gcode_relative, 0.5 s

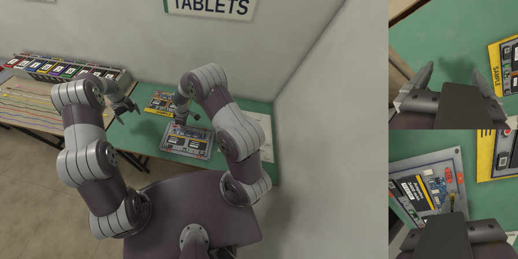R 457 -44 39, 0 0 -100, 90 -44 0, 10. L 546 243 87, 1 0 -100, 50 -87 1, 94. Base. Camera 10 -13 719, 51 -11 -85, -21 -98 0

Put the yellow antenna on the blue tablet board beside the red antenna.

T1 G91 G1 X-0.7 Y0.2 Z-10.9 A-0.2 B-0.1 C0.4 S24.8
